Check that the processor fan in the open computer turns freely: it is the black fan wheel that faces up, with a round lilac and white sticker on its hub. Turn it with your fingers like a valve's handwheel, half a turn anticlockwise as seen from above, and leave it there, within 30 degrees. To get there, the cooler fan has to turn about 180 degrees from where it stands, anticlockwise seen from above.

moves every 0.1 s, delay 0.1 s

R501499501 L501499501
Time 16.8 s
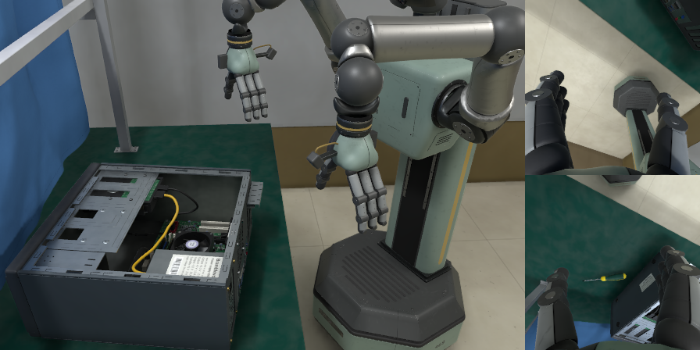C532 R487614524499600500552500415126t500425645i523574647m500574647r477574647e528548590 L540624428501600499448501586126t500576645i523426647m500426647r477426647e608555459

R501497501 L501497501
R500493501e499494498 L501492501e497494500
R500486502e498487499 L500485502e497487500
R501480502e499482498 L500479502e497482500
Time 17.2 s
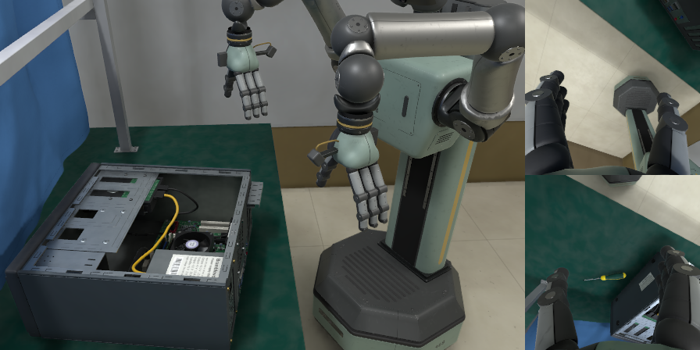C532 R487612523499600500552500415126t500425645i523574647m500574647r477574647e528546590 L540622428501600500448501585126t500576645i523426647m500426647r477426647e608554459

R501475502e502480496 L501475502e495479503
R501474501e503479495 L501474501e495478503
R501477501e501480496 L500477501e496479501
R500478501e500480497 L500478501e496480501
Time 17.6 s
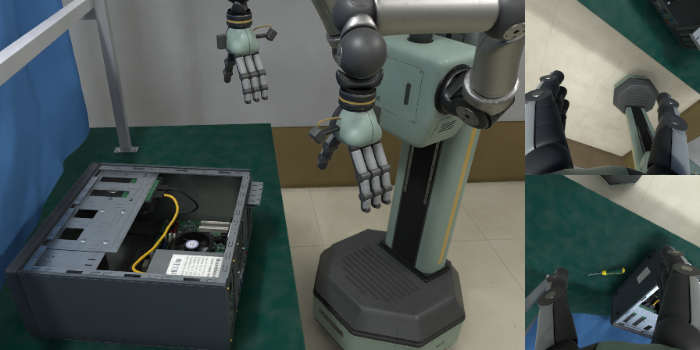C532 R487602524499600500552500415126t500425645i523574647m500574647r477574647e529537589 L540611428501600500448501585126t500576645i523426647m500426647r477426647e607545460

R500478501e499481497 L501478501e497480500
R501479501e499481498 L501478501e497480500
R501479502e499480498 L501478502e497480500
R501478502e500480498 L501478502e497480501
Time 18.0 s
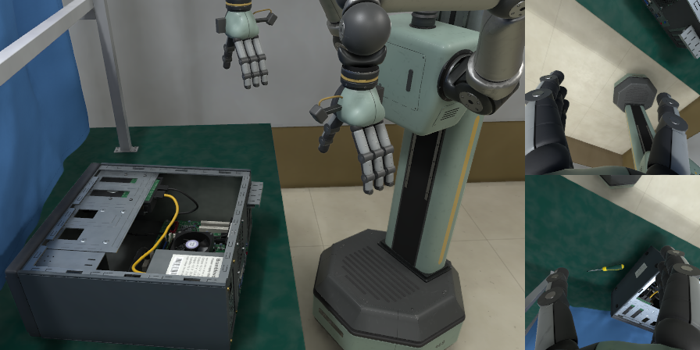C532 R487592523499600500552500415126t500425645i523574647m500574647r477574647e529528589 L540602428501600500448501585126t500576645i523426647m500426647r477426647e607535460

R500479502e499481497 L500478501e497481500
R500480501e498481498 L500479501e496481500
R500480501e498481498 L500480501e497481499
R501483501e496482500 L501484502e499482497
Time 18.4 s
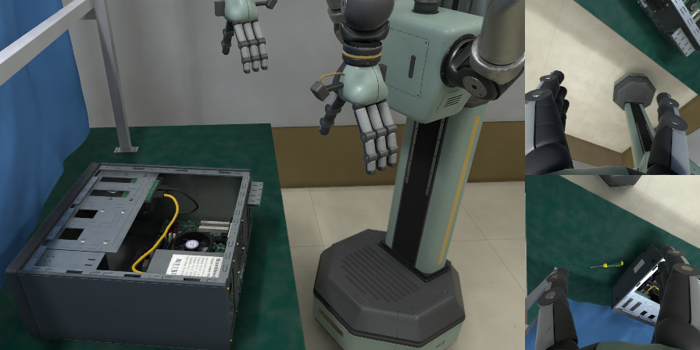C532 R487583523499600500552500415126t500425645i523574647m500574647r477574647e529519589 L540593428501600500448501585126t500576645i523426647m500426647r477426647e607526460

R501489502e495486501 L501488502e499487497
R501496502
hold
hold
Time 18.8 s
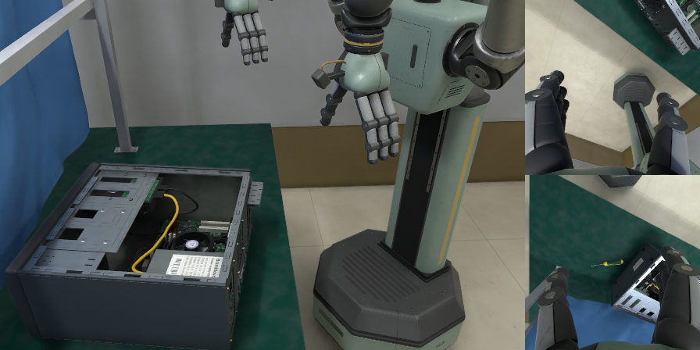C532 R487580524499600500552500415126t500425645i523574647m500574647r477574647e528512590 L540589428501600500448501585126t500576645i523426647m500426647r477426647e608520459

R501498501
hold
L500498502500499501500t500498500i500502500m500502500r500502500
L494499501502497505500t500494500i500506500m500506500r500506500
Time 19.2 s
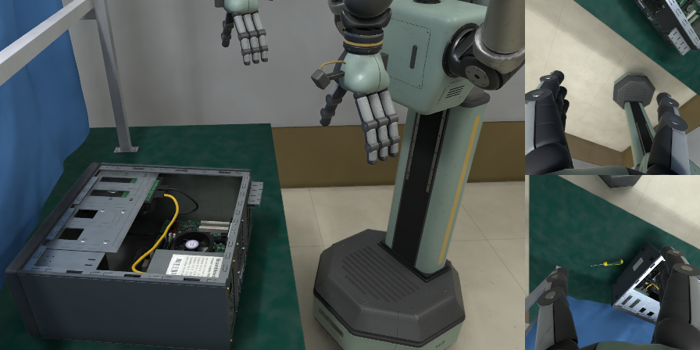C532 R487579523499600500552500415126t500425645i523574647m500574647r477574647e528513590 L540589428501600500448501585126t500576645i523426647m500426647r477426647e608520459

L485499500504494510500t500491500i500509500m500509500r500509500e508507488
L471499498508489518500t500489500i500510500m500510500r500510500
L460499498512484525500t500490500i500510500m500510500r500510500
L456499497515479528500t500492500i500511500m500511500r500511500
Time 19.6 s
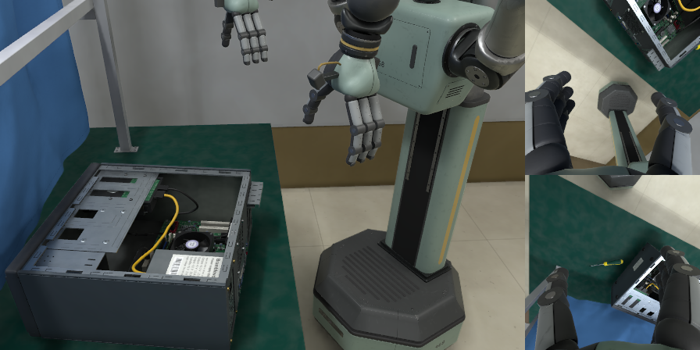C532 R487579524499600500552500415126t500425645i523574647m500574647r477574647e528512590 L529589428481598507440482578112t500566645i523436647m500436647r477436647e613524453

L455499497517477529500t500493500i500511500m500511500r500511500
L455498499518476528500t500494500i500511500m500511500r500511500
L456498500520475527500t500494500i500511500m500511500r500511500
L458499500522475527500t500493500i500511500m500511500r500511500
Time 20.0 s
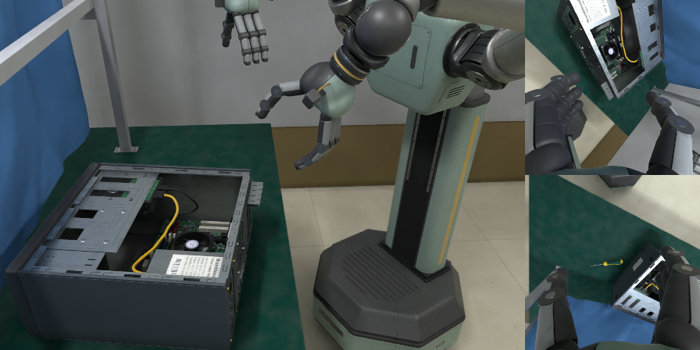C532 R487579523499600500552500415126t500425645i523574647m500574647r477574647e528513590 L508589427440578516434440545091t500558646i523449647m500449647r477449647e624542437

L460500500524474526500t500492499i500511500m500511500r500511500e515544482
L464500500526474525500t500491499i500505500m500505500r500505500e509539487
L466500502529474524500t500490500i500505500m500505500r500505500e502536490
L469501503531475523500t500490500
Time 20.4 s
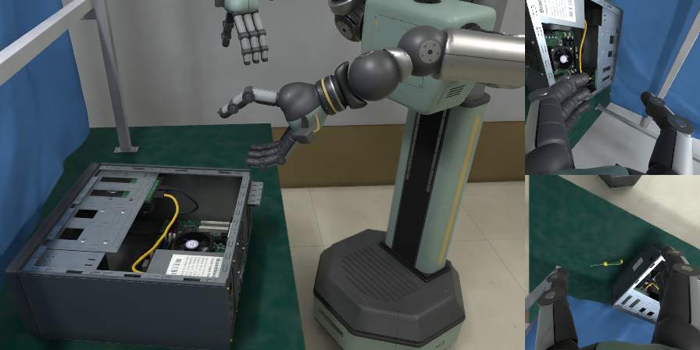C532 R487579523499600500552500415126t500425645i523574647m500574647r477574647e528512590 L491589427411545510454411494073t500550645i523459647m500459647r477459647e630560429

L472501503532476523500t500501500i500501500m500501500r500501500
L477501503533477522500t500492499i500506499m500506499r500506499
L481501504534478522500t500499500i500501500m500501500r500501500
L484501505536479522500t500496500e475524501
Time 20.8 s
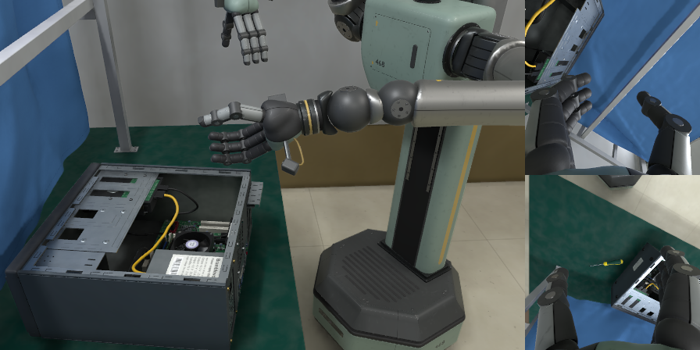C532 R487579523499600500552500415126t500425645i523574647m500574647r477574647e528512590 L479589427402514490495420441063t500544645i523463646m500463646r477463646e627574426

L488500504535481522500t500495500i500501500m500501500r500501500e474522502
L491501505535481523500t500484498i500507499m500507499r500507499e469526504
L494501504536481523500t500499500i500499500m500499500r500499500e467528507
L497501503535482523500t500501500e465524509
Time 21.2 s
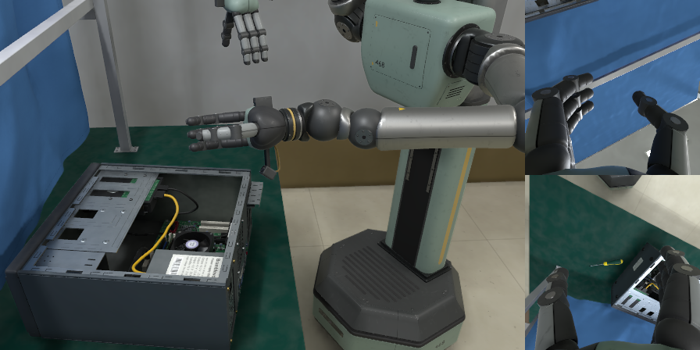C532 R487579523499600500552500415126t500425645i523574647m500574647r477574647e528513590 L474589428407495463537467413052t500536645i523466646m500466646r477466646e617584427

L498500503534481522500
L498501504534481519500i500498500m500498500r500498500
L497502504534481515500t500501500
L496504504531482510500
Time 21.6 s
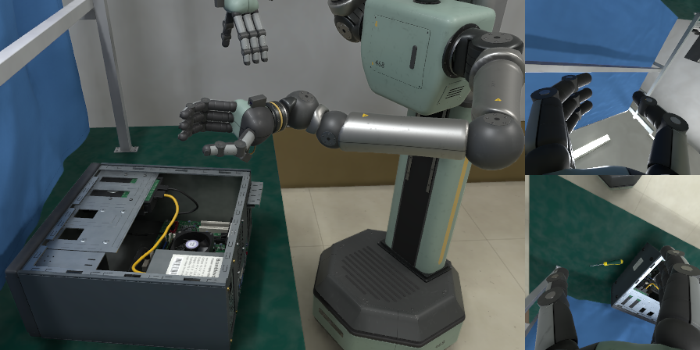C532 R487579523499600500552500415126t500425645i523574647m500574647r477574647e528513590 L473590428424496436561526426059t500539645i523463647m500463647r477463647e602594432

L495506504529483504500
L495507504527485499500
L495509504527486495500
L495512505528488491500
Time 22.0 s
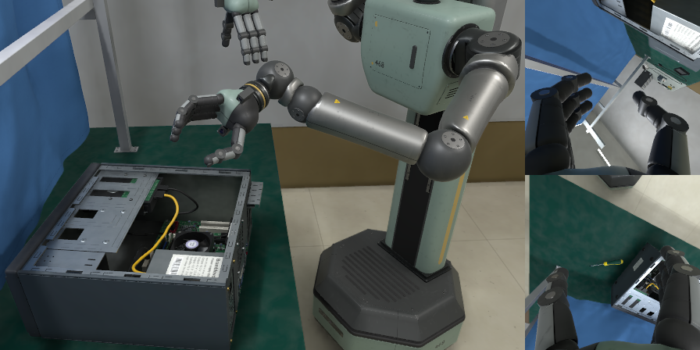C532 R487579524499600500552500415126t500425645i523574647m500574647r477574647e528513590 L471594429442525423574554461059t500539645i523462647m500462647r477462647e586607443

L496515506530490489500
L497517507532492487500
L497519507533494486500
L499522509534497486500
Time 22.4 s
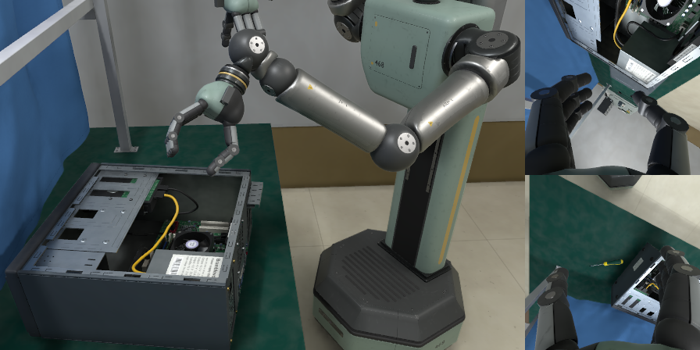C532 R487579524499600500552500415126t500425645i523574647m500574647r477574647e528513590 L469602431461568438587549498059t500539645i523462647m500462647r477462647e569613462

L501524509533499486500
L502523509530501488500
L503520508525502492500
L504514506518502495500
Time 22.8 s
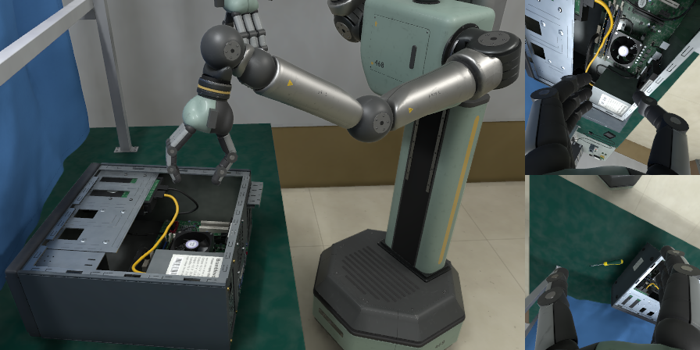C532 R487579524499600500552500415126t500425645i523574647m500574647r477574647e528513590 L469613435478595477595526517059t500539645i523462647m500462647r477462647e557603475

L503508504511501497500
L502503502
L502499501501500500500
hold
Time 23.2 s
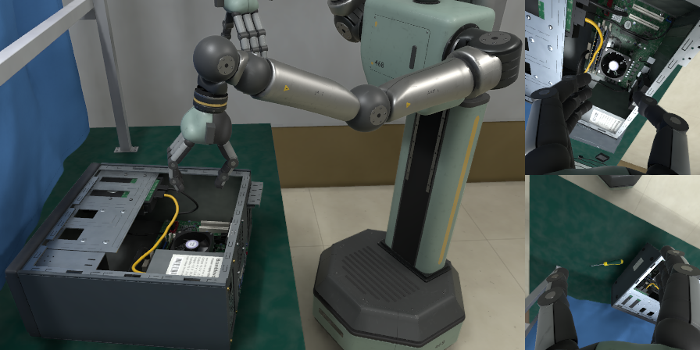C532 R487579524499600500552500415126t500425645i523574647m500574647r477574647e528513590 L470616437481598491596520519059t500539645i523462647m500462647r477462647e555598477

L502499500
hold
hold
L503498500
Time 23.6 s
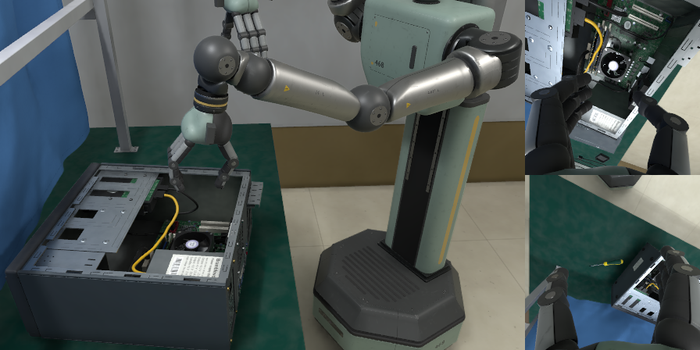C532 R487579524499600500552500415126t500425645i523574647m500574647r477574647e528513590 L470616437481598492596520519059t500539645i523462647m500462647r477462647e555598477

hold
hold
hold
L500506501
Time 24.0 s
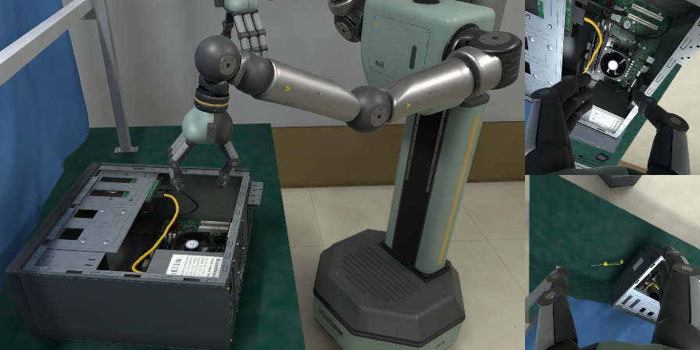C532 R487579524499600500552500415126t500425645i523574647m500574647r477574647e528513590 L470616437481598492596520519059t500539645i523462647m500462647r477462647e555598477

L499515500
L497524499
L495530499
L495534499500500499500
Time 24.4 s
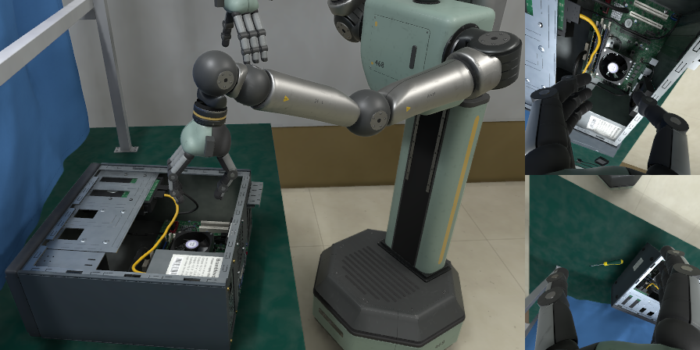C532 R487579524499600500552500415126t500425645i523574647m500574647r477574647e528513590 L469624436482598492596520519059t500539645i523462647m500462647r477462647e556601477

L495533499
L496530500
L497526500500500500500
L497520500
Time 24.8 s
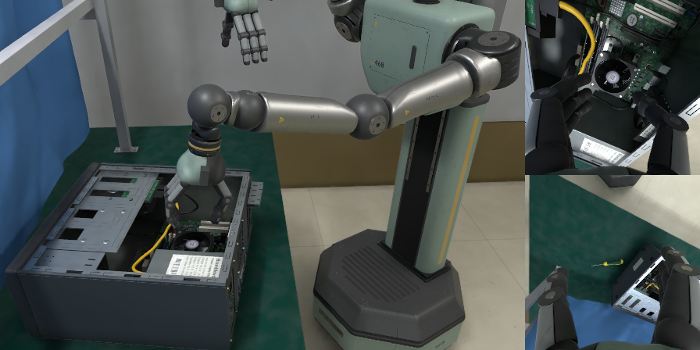C532 R487579524499600500552500415126t500425645i523574647m500574647r477574647e528513590 L466638436483598492596519519059t500539645i523462647m500462647r477462647e556603478

L499512500
L501504501
L502501501
hold
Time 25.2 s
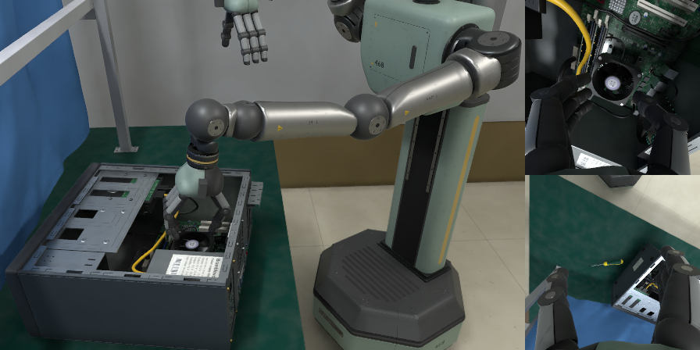C532 R487579524499600500552500415126t500425645i523574647m500574647r477574647e528513590 L465644435483598492596519519059t500539645i523462647m500462647r477462647e556603478

hold
hold
hold
L502498501
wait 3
Lt500485500i500513501m500514500r500513501
Li500510502r500510502
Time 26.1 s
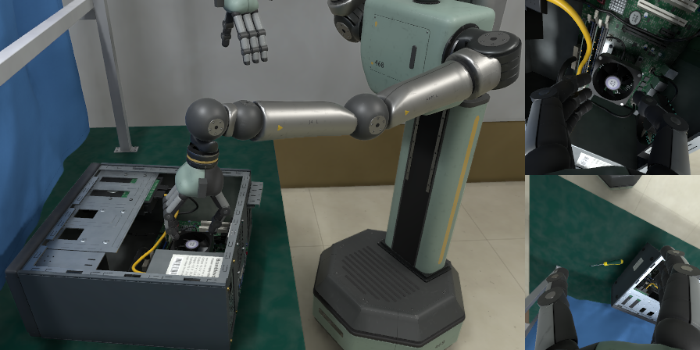C532 R487579524499600500552500415126t500425645i523574647m500574647r477574647e528513590 L465643435483598492596519519059t500539645i523463647m500463647r477463647e556603478

Lt500487500i500510502m500513500r500510502
Li500511501r500511501
Li500513500r500513500
Li500514499r500514499
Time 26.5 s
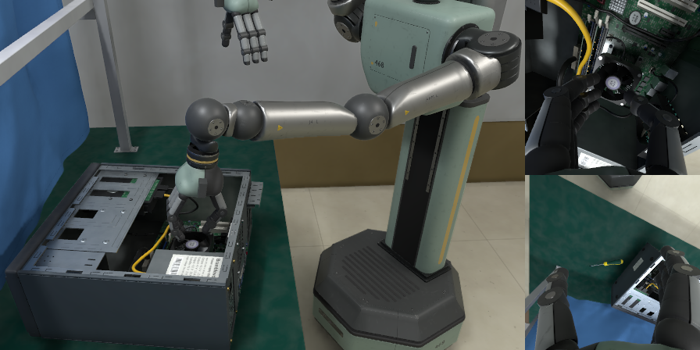C532 R487579524499600500552500415126t500425645i523574647m500574647r477574647e528513590 L465643435483598492596519519032t500526645i523476649m500476647r477476649e556603478

Li500514498r500514498
hold
hold
hold
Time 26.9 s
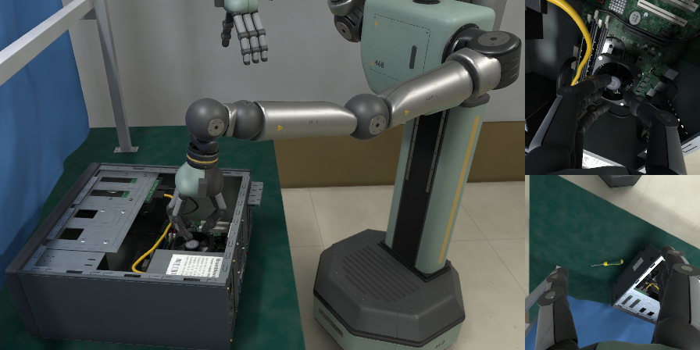C532 R487579524499600500552500415126t500425645i523574647m500574647r477574647e528513590 L465643435483598492596519519030t500525645i523490647m500477647r477490647e556603478

L500506502
L499512502
L499513501
L500510500
